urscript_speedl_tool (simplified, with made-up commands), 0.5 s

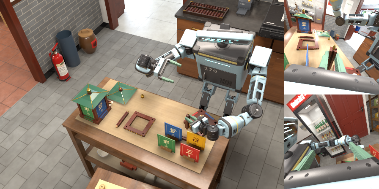R 101 1130 1250, 89 18 -41, -45 28 -85, 110. L 173 1413 1131, -58 23 78, 80 0 60, 19. Base. Camera 1609, -6 72 69, 100 9 0

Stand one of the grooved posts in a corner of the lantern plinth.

right: speedl(in_tool([0.000, 0.000, 0.000, 0.00, 0.00, 0.00]), a=5)
right: rq_move(0)
left: speedl(in_tool([0.006, 0.087, 0.087, -0.01, -0.03, 0.01]), a=5)
left: rq_move(254)
set_base([0.000, 0.000, 0.000])
